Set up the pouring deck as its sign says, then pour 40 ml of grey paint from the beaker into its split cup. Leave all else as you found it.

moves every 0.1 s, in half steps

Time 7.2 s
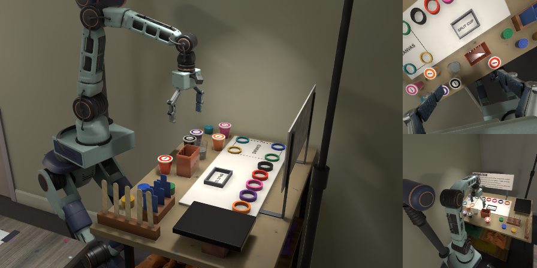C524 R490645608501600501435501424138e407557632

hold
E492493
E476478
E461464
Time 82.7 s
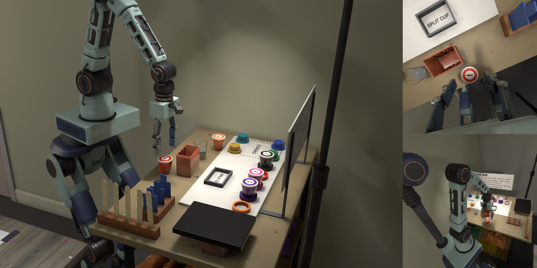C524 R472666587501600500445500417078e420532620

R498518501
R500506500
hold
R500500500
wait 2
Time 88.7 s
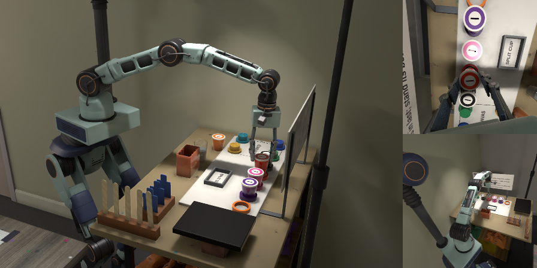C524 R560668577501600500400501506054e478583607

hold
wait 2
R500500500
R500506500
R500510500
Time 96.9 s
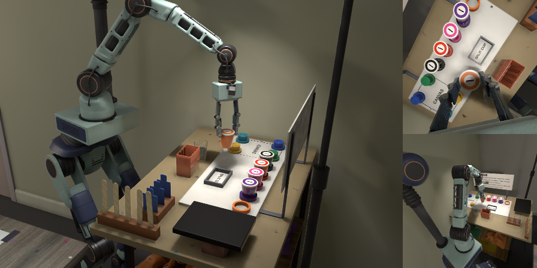C524 R529652594504599490407500463054e449544623

R513490389499528498500
R513490389499526498500
R513490392499526498500
R513492389497528500500
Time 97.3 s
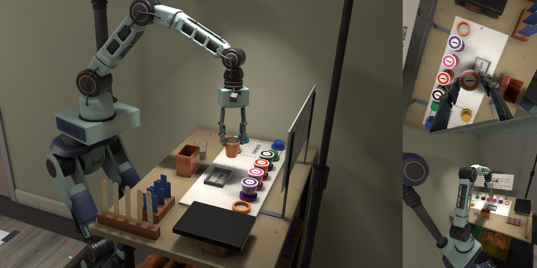C524 R532650570503599489401501483054e455550614

R513494389498528501500
R512494390500528500500
R512496390499528498500
R513498389499526498500
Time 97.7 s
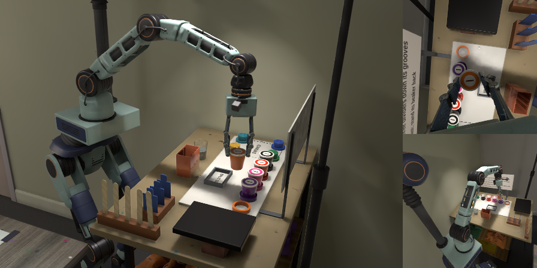C524 R535649549500599489400500501054e462561603

R514506393499526498500
R512512400499524498500
R511530423499520498500
R508552451497516500500
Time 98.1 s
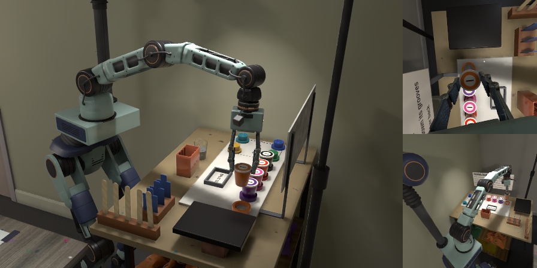C524 R537653528498599490402500519054e469581589

R506564476497510500500
R504562492
R500550497
R500536500
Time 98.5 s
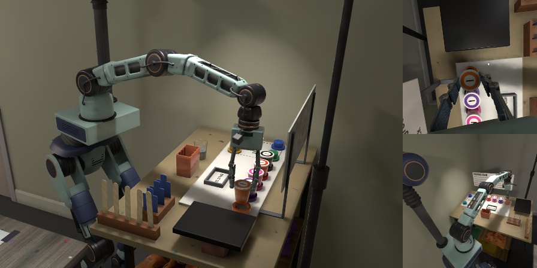C524 R537667525497599489403500523054e470588586

R501518502499500498500
R501506502
hold
hold
hold
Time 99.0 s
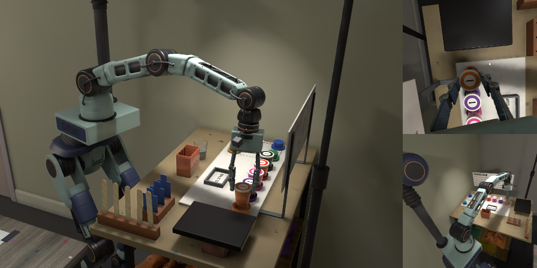C524 R538668525498599488403501523054e471588587

hold
R500502500
R499506498
R499510498
R500512500
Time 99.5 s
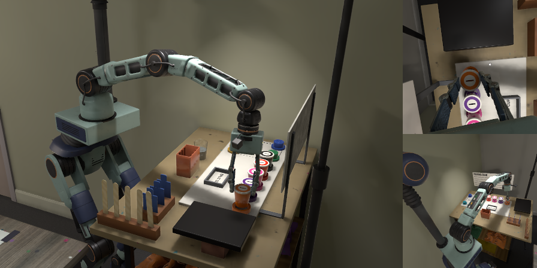C524 R538670525498599488403501523054e471588587

R500512500
R500510500
R500510500
R500510500
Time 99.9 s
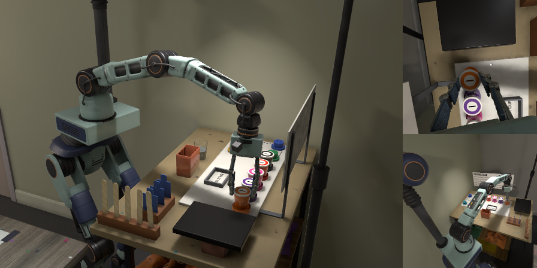C524 R538672525498599488403501523054e471589587

R500512500
R500510500
R500508500
hold
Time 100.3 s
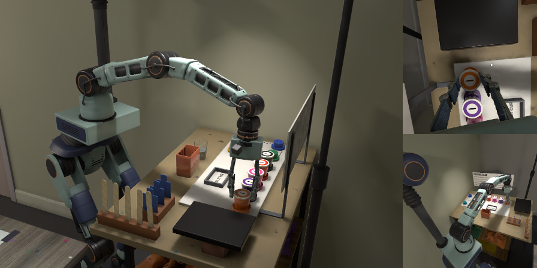C524 R538674525498599488403501523054e471590586

hold
R501502502500500500540
R501502502500500500540
R500502500500500500540
R499500498500500500540
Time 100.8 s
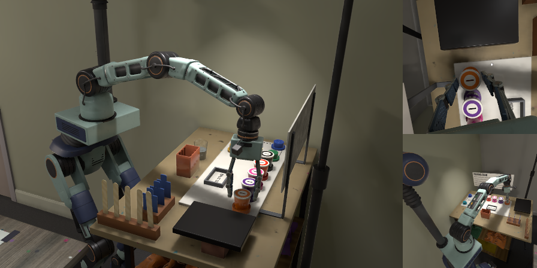C524 R538675525498599488403501523073e471590586

R500498500500500500535
hold
R500500500
hold
R500498500
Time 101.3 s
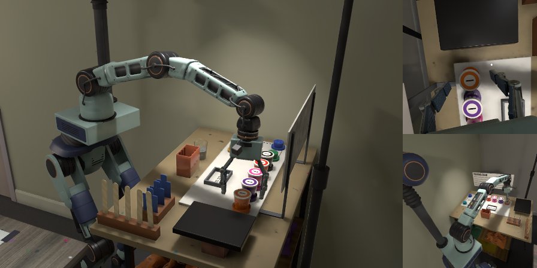C524 R538675525498599488403501523108e471590586

R500486500
R498472501
R491462505
R479456512501498504500
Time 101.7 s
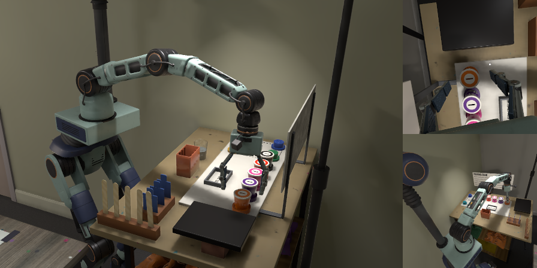C524 R537671525498599488403501523108e470586587

R461448522503488513500
R445442528508478522500
R440442528510472531500
R441446524508466538500
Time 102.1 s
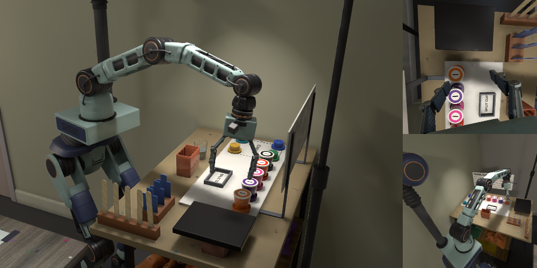C524 R526658530485599491401486509108e468578590

R449450520505464540500
R449448514504464541500
R450450506501466541500
R453454500498464541500
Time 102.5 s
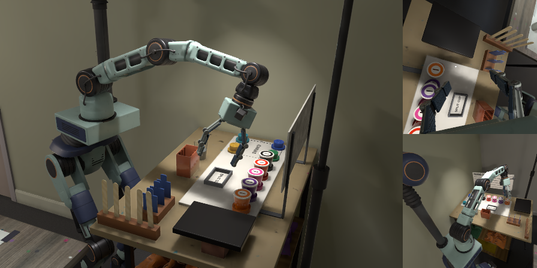C524 R517648533464592487409462486108e471580593

R457462492494464539500
R457476484491466539500
R466504479490468537500
R479532478487466537500
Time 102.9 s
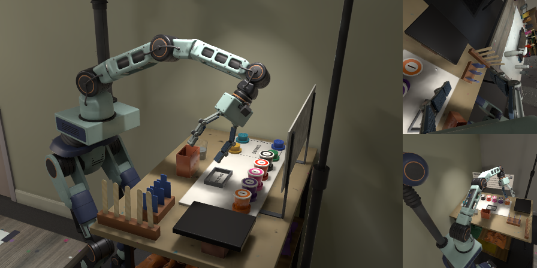C524 R507642530443576468433435465108e474579600

R496548477483464535500
R508554475480464535500
R518554472477464532500
R525556468476464531500
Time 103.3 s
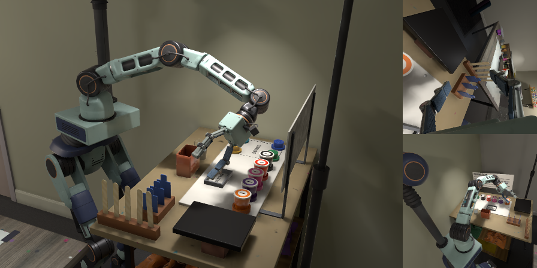C524 R507653525437553443462416462108e480587608

R533554467475466526500
R536556465477468522500
R535550467483476514500
R531546471489486509500
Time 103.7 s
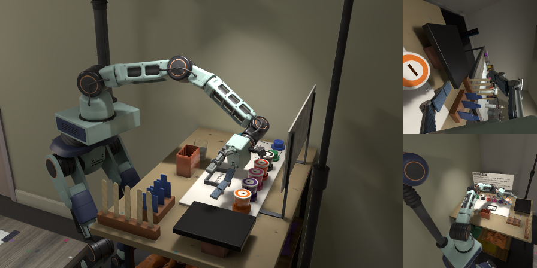C524 R514664517445532423485405471108e486602612

R523536481494492502500
R509526489
R503512495
hold
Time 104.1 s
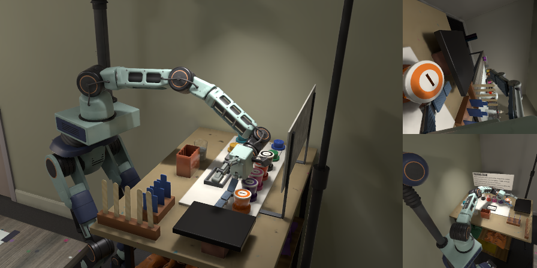C524 R517670515447529421488405473108e487611610

hold
hold
hold
R497498497502496499510
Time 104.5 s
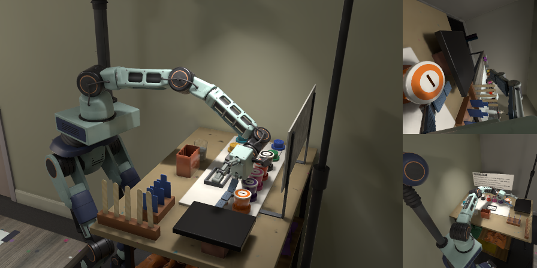C524 R517670514447530421487405473108e487610610

R494496492503494497500
R489496483503492495500
R485502476503492495500
R481506469
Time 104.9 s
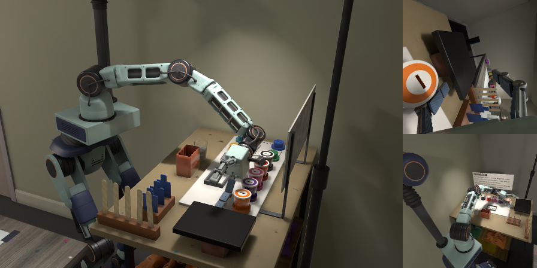C524 R515670511452533419486406470118e486603611

R480506464
R484508469
R488506479
R495502491
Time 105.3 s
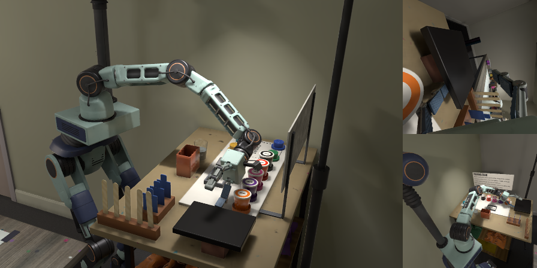C524 R512671505453533418486406470118e485603608

hold
hold
hold
R502498506500500500460
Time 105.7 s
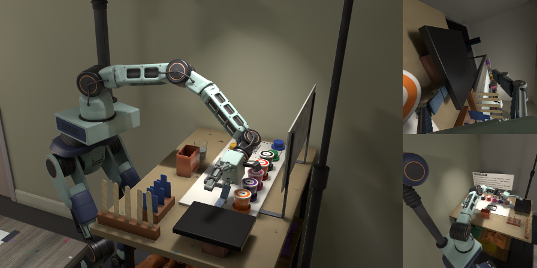C524 R511671504453533418486406470118e485603608

R506496510500500500460
R508496512500500500460
R506496513500500500460
R506496513500500500460
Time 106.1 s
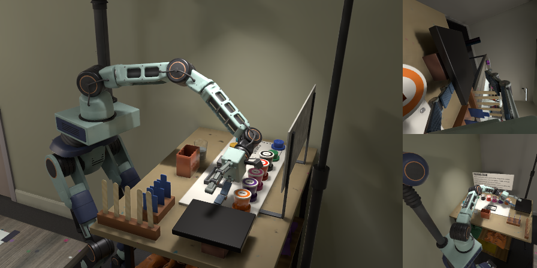C524 R513670507453533418486406470079e485602609

R508496512500500500460
R505498506500500500460
R501498502500500500460
R500500500500500500460
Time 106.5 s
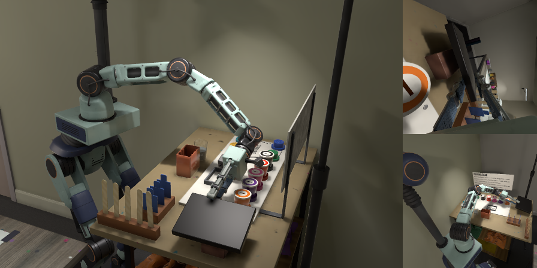C524 R513670508453533418486406470021e486602610

R500500500500500500471
hold
R498498501
R500488506503500497500
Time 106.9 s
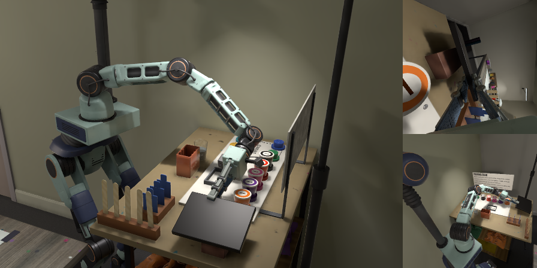C524 R513670509453534418486406469013e486602610

R502474512507504496500
R504454526516508491500
R503442537524514485500
R500434547532520478500
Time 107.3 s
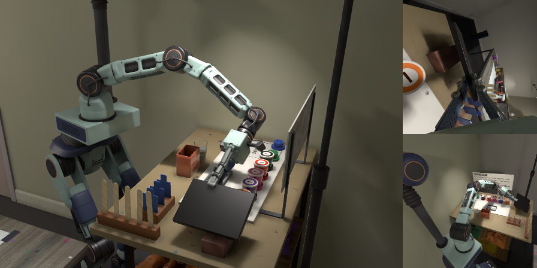C524 R514659515451549428475413458012e483591610

R500436552533524477500
R500442555533528477500
R501448557531530474500
R500454555528532474500
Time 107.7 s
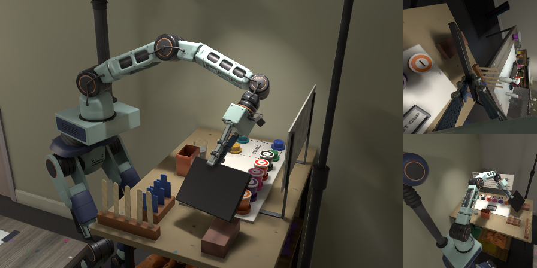C524 R514647527450573452451431447012e476579605

R500460555525534474500
R501464557523538475500
R502468558521540475500
R502472558518542474500
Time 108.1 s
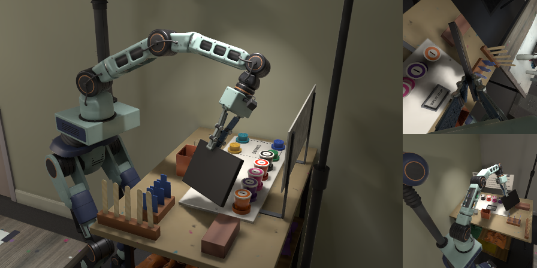C524 R515639539457587478426452454012e471574601

R504474557513542476500
R505478559510544478500
R505480556507546481500
R507482557504548481500
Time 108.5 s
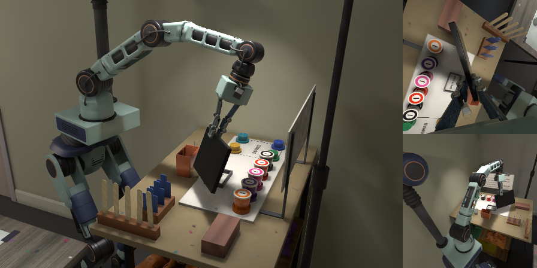C524 R516635552468595497408468480012e465566601

R507484554501546483500
R508486556501548486500
R511488553502550490500
R513490552500550494500
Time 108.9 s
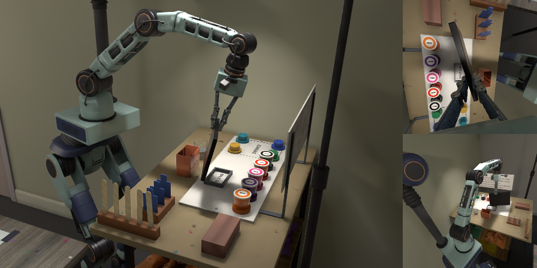C524 R518632563478597508404477514012e460558605

R514492551499548496500
R514492551500550500500
R516494550501550502500
R519498547502550506500
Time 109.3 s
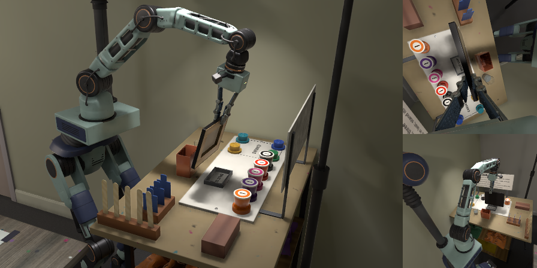C524 R521630574482597516416477548012e459555609

R519498547504550507500
R522500544506548508500
R523500543509548508500
R526502543511548509500
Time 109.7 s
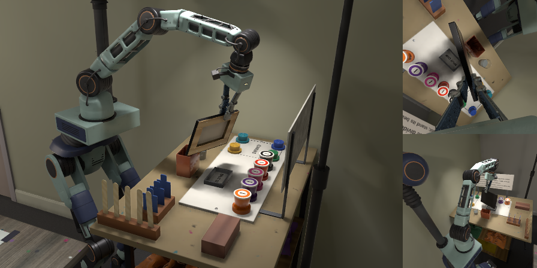C524 R526630584484595528440468574012e462558610

R529506544513546510500
R531508542518546509500
R531510539521546509500
R534512540522544508500
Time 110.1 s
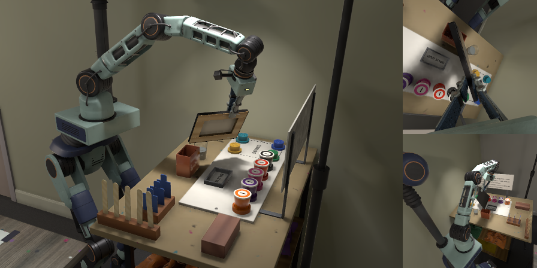C524 R533632593490589545470454584012e465562608

R537516537524542506500
R539522537528542505500
R543524535529542504500
R544528533530540501500
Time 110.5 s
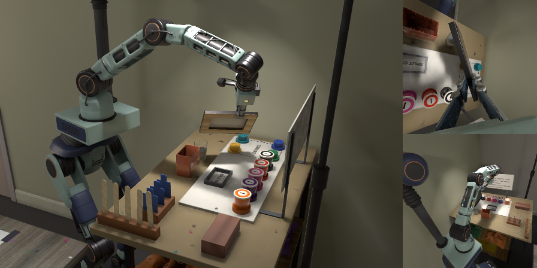C524 R542637601503577563498437577012e467566604

R545534535531538497500
R547540534535536494500
R550546531535536492500
R551556530535532492500
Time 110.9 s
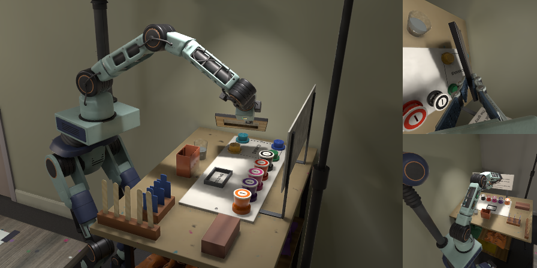C524 R552645608525558577514419557012e467569600

R550564531535530489500
R549570530532526486500
R543570526530522485500
R534562521522514489500
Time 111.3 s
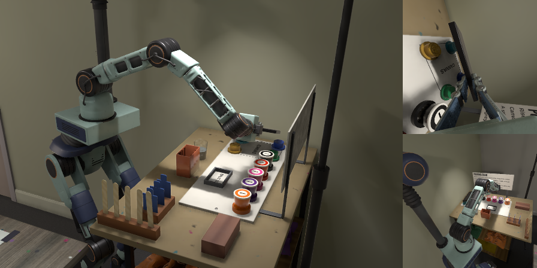C524 R561658613542538582514408536012e471580593

R524552516516508491500
R515538511508506494500
R509528508505504496500
R504514505503502497500
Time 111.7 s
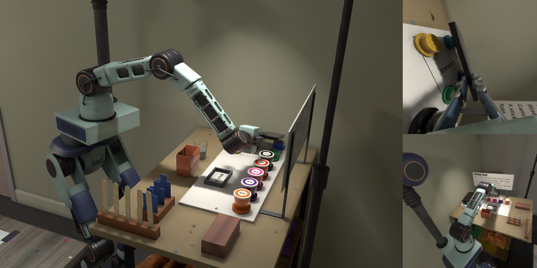C524 R565668616548529583512404527012e473590590

hold
hold
hold
hold
R500500500
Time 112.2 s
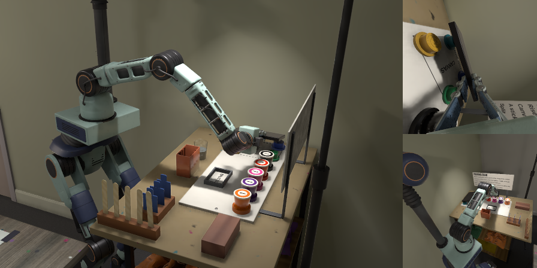C524 R565668616548529583511404527012e473590589

R502502499
R502506496500498500500
R502508496
R503508497
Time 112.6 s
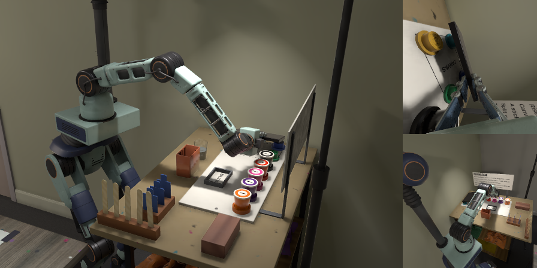C524 R566669616547529583511404527012e474592589

R502508499
R500508500
hold
hold
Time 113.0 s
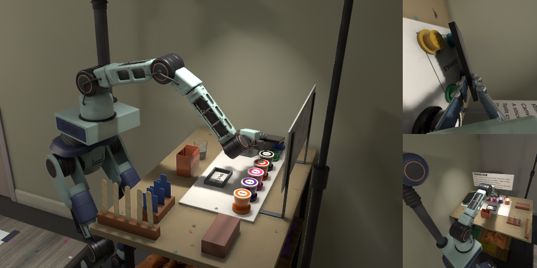C524 R566670616547529583511404527012e474593589

hold
R500500503500500500540
R501502507500500500540
R502502509500500500540
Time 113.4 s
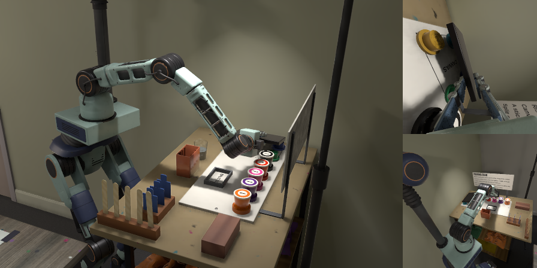C524 R566671616547529583511404527030e474593589

R504502507500500500540
R504502507500500500540
R504504507500500500540
R504504507500500500540
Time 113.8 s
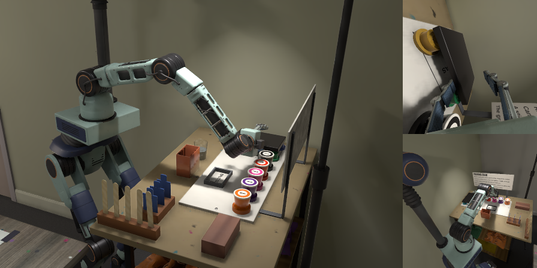C524 R567671618547529583511404527086e475594590

R504502505500500500533
R499500496
R491496484
R485494473
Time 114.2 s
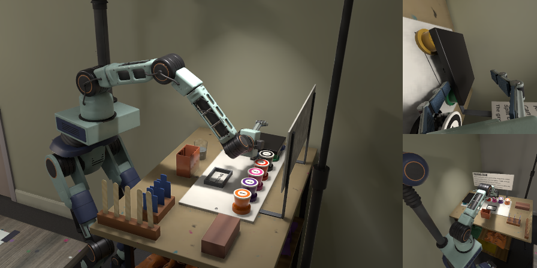C524 R566671616547529583511404527112e475594589

R483494470
R486496478
R491496484
R495498491
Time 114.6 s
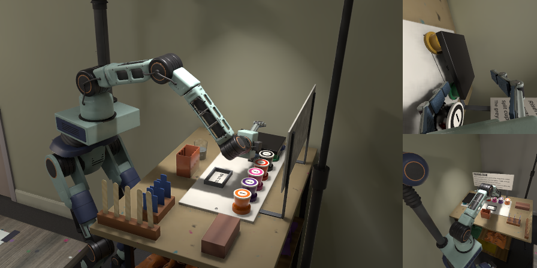C524 R563670612547529583511404527112e473593587

hold
hold
hold
R500488500500500500460
R499474498500500500460
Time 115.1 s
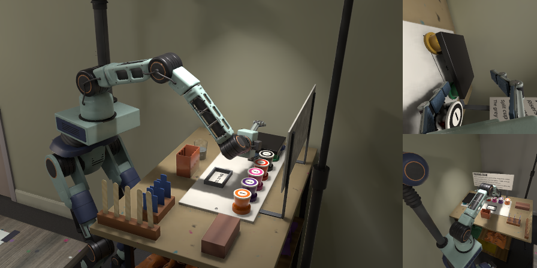C524 R563668611547529583511404527108e473592587

R491466492500500500460
R479466484498496501460
R456470467491488505460
R437472451485480507460
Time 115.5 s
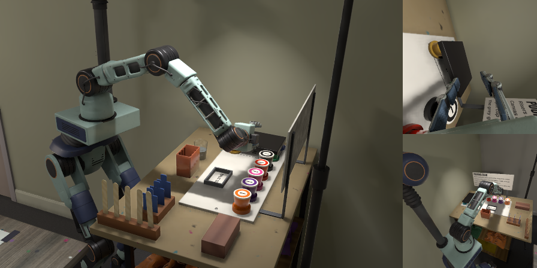C524 R556661606542534584512406532054e470586587

R427478444476468512464
R425484443468456514500
R429484447463448513500
R430486449462444511500
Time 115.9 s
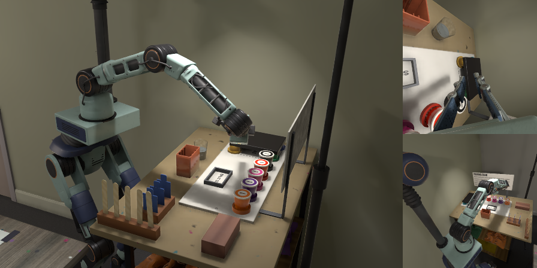C524 R541657594511556582505417556025e469584587

R432490450461444507500
R435490451460444502500
R433488449462442498500
R432488448465442496500
